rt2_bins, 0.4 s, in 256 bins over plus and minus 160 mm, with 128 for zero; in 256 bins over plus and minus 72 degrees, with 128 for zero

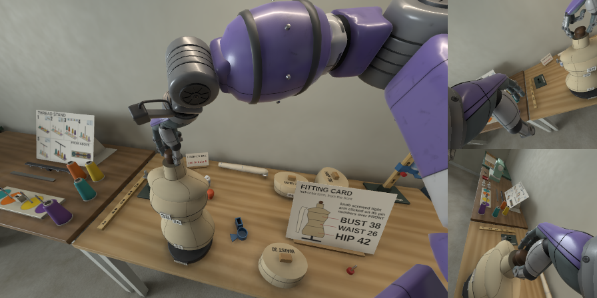R 480 -33 410, 2 1 -100, 94 35 2, 37, tips 15 21 124, 24 73 125, 6 73 125, -10 40 66. L 431 303 441, 0 0 -100, -94 34 0, 66, tips 15 -6 125, 24 -87 125, 6 -88 125, -10 -40 66. Base. Camera 144 -34 645, 76 -31 -57, -38 -93 0

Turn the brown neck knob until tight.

0 128 129 128 128 128 199 155 128 128 128 128 128 128 128 128 128 128 128 128 128 128 128 128 128 128 78 128 128 128 128 128 128 128 128 128 128 128 128 128 128 128
